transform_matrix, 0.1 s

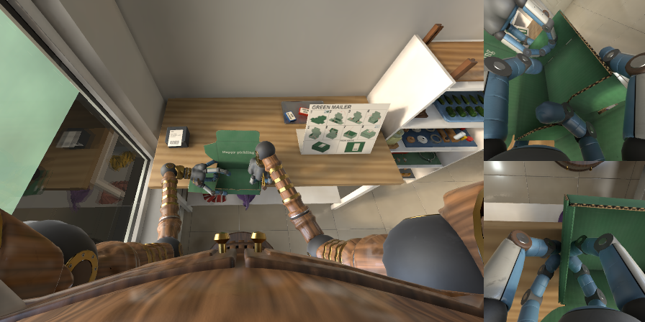R 495 -102 893, 0 0 -100, 69 73 0, 11, tips 0 -18 172, 14 2 171, 1 13 170, -17 -3 172. L 494 86 896, -1 -94 -34, -100 0 0, 155, tips 0 84 182, 59 0 179, 0 -91 179, 26 0 113. Base. Head -1 62. Camera 99 -1 1836, 47 -1 -88, -2 -100 0
right matrix: -0.726 0.688 0.002 0.495 0.688 0.726 0.004 -0.102 0.002 0.004 -1.000 0.893; gripper: 0.011; thumb: 0.000 -0.018 0.172; index: 0.014 0.002 0.171; middle: 0.001 0.013 0.170; ring: -0.017 -0.003 0.172
left matrix: 0.001 -1.000 -0.005 0.494 -0.345 0.005 -0.939 0.086 0.939 0.002 -0.345 0.896; gripper: 0.155; thumb: 0.000 0.084 0.182; index: 0.059 0.000 0.179; middle: 0.000 -0.091 0.179; ring: 0.026 0.000 0.113
base: 0.000 0.000 0.000
head: -0.016 1.081

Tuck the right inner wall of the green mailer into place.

right matrix: -0.727 0.686 0.003 0.495 0.686 0.727 0.001 -0.103 -0.001 0.003 -1.000 0.893; gripper: 0.000; thumb: 0.000 -0.011 0.168; index: 0.004 -0.005 0.165; middle: -0.002 0.005 0.165; ring: -0.001 0.005 0.162
left matrix: 0.001 -1.000 -0.003 0.494 -0.345 0.002 -0.939 0.087 0.939 0.002 -0.345 0.896; gripper: 0.140; thumb: 0.000 0.080 0.182; index: 0.060 0.000 0.179; middle: 0.000 -0.087 0.180
head: -0.014 1.081
